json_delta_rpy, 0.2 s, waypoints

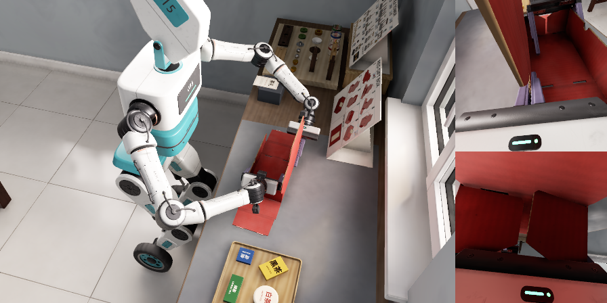R 460 -13 23, -1 84 -54, -100 -1 0, 118. L 555 77 20, -3 -81 -58, -100 3 0, 3. Base. Camera 629 -1070 1298, -20 65 -74, 95 32 2

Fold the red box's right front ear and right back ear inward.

{"right": {"position": {"x": -1.8, "y": -1.9, "z": -18.0}, "rotation": {"roll": 2.1, "pitch": 0.0, "yaw": -0.1}}, "left": {"position": {"x": -1.2, "y": -0.1, "z": -7.8}, "rotation": {"roll": 0.4, "pitch": 0.2, "yaw": -0.2}, "grip": 0.00}, "base": {"forward": -0.1, "left": 0.1, "turn_left": 0.0}}
